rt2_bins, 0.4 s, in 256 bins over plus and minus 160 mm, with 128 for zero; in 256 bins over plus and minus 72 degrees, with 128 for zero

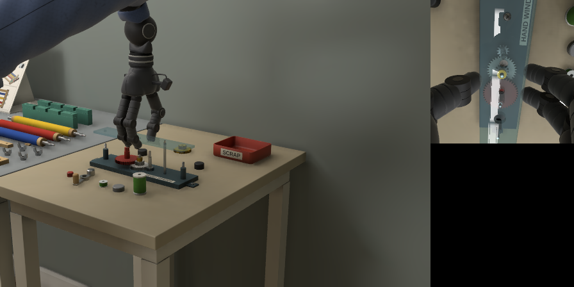R 692 -113 95, 0 0 -100, -99 -15 0, 47, tips 0 -35 176, 15 34 178, -15 34 178. Base. Camera -244 -1187 506, 72 64 -29, 67 -74 2

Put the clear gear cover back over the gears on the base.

0 128 128 109 128 128 128 202 128 128 128 128 128 128 128 128 128 128 128 128
